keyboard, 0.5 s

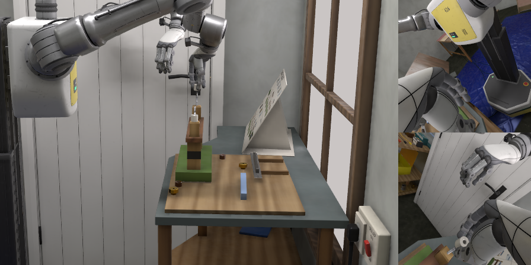R -3 340 2004, -1 100 1, -32 -1 95, 15, tips 16 34 135, 25 65 135, 7 65 135, -11 59 132. L -117 305 2157, 1 100 0, 41 0 91, 33, tips 15 -26 134, 25 -75 135, 6 -76 135, -11 -76 131. Camera 609, 0 25 97, 100 -1 0

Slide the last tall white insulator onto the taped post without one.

R> d1 s1 x4 thumb 1 1 -1
